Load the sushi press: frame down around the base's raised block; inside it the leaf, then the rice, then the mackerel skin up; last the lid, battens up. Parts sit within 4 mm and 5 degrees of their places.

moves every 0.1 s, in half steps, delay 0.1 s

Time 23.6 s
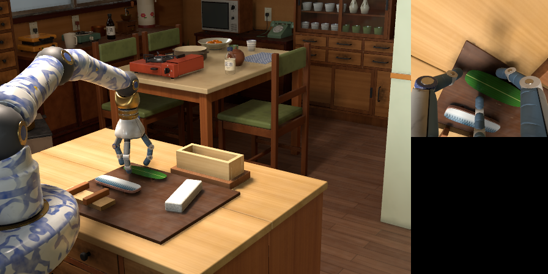C519 R437663674500600500581500442070t500457647i537521647m463521647e404572605

R500508500
R500506500
R500506500
R500504500
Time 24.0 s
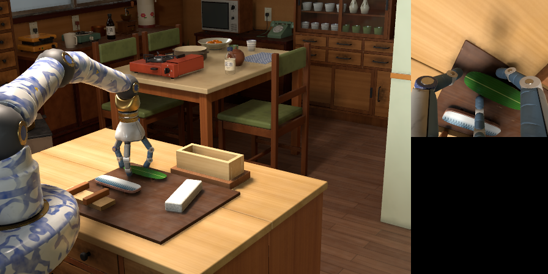C519 R436665674500600500581500442070t500457647i537521647m463521647e404573605

R500500500
Rm499500500
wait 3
Ri501501500
Rt500502500i499499500m501499500
Rt500507500i494496500m506497500
Rt500508500i493496500m507496500
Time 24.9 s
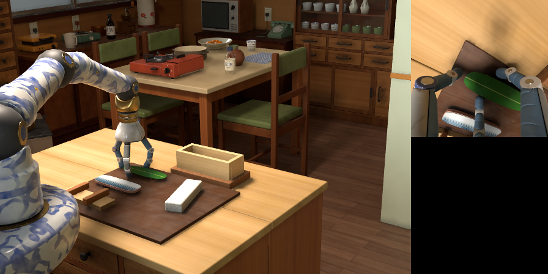C519 R436665674500600500581500442069t500458647i537521646m463521647e404573605

Rt500504499i495497499m505497499
Rt500504499i495497499m505497499
Rt500504499i495497499m505497499
hold
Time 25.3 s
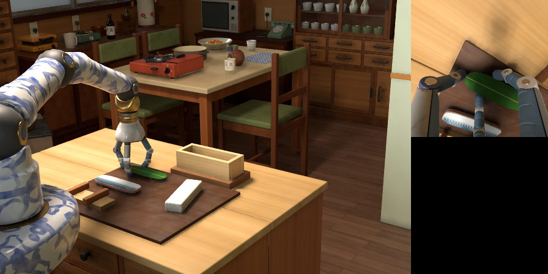C519 R436665674500600500581500442054t500466646i530517646m469517646e404573605

hold
Rt500502500
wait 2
R500486500m504499499
R502470499
R502450499
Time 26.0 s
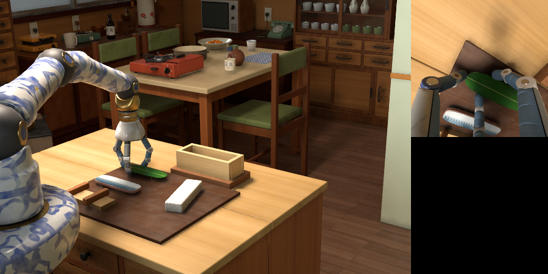C519 R437662674500600500581500442054t500466646i530517646m470517646e404571605

R504432498501500502500
R510412498507500506500
R521402497513502509500
R536400496518502514500
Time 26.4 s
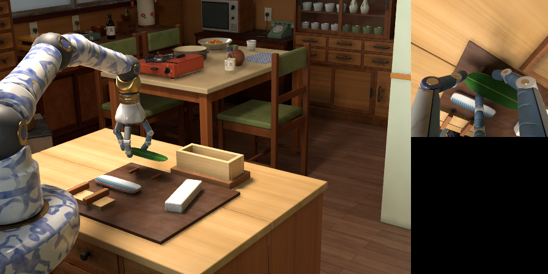C519 R439645674497600506581506441054t500466646i531517646m470517646e405559601

R550410494524502517500
R570424493526504518500
R585438493526504518500
R599460493527502520500
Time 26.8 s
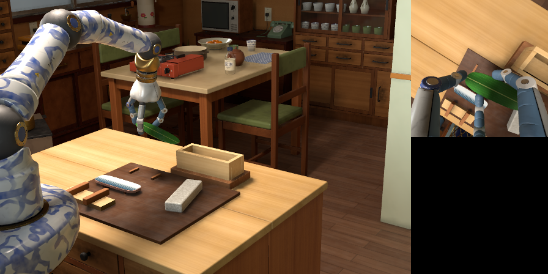C519 R452628673484596524577527443054t500466646i531517646m470517646e417548594

R605478492529502519500
R607492491528504518500i496499499
R607498491526504517500
R595508495519502511500
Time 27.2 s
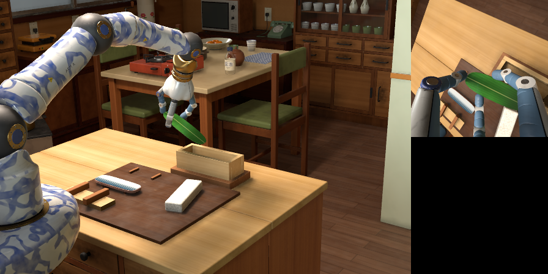C519 R475625672473586542571548449054t500466646i530517646m470517646e437554588

R577518494510500506500
R546524498
R523524498
R509514500
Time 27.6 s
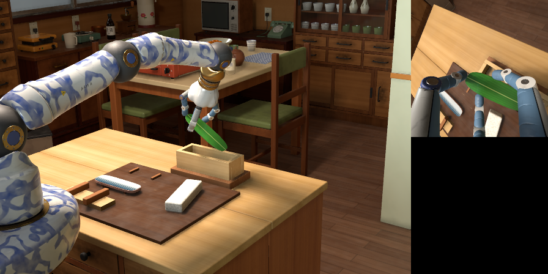C519 R486629671470584546570552451054t500466646i530517646m470517646e447567585

R502506499502502499500
R500500500
Ri495499499
hold
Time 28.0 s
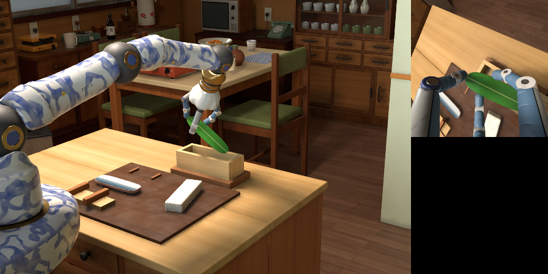C519 R486629671471584547570552451054t500466646i530517646m470517646e447567585

hold
R500500500i496499499
hold
hold
R502512499500498500500
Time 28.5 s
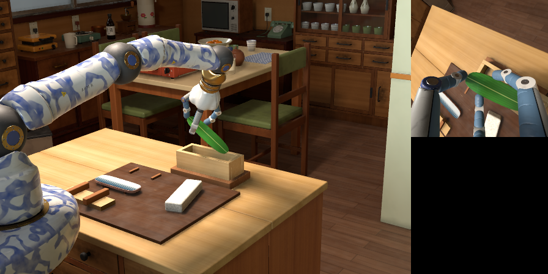C519 R486630671471584547570552450054t500466646i530518646m470517646e447567585

R504524498
R505532497
R503536496m504500499
R505538496502500499500
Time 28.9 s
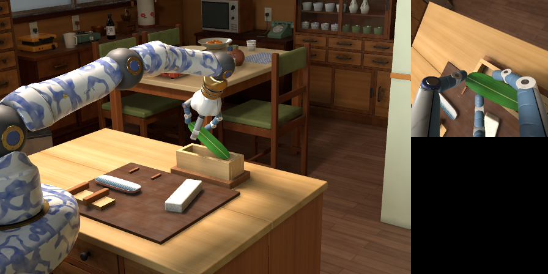C519 R487636671470584546570552451054t500466646i530518646m469517646e448571585

R505536497
R505528497
R504520498
R502512499
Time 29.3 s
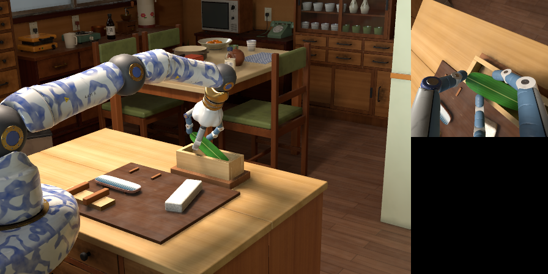C519 R488642670471583547570552452054t500466646i530518646m470518646e449574585

R501510497
R501508497
hold
hold
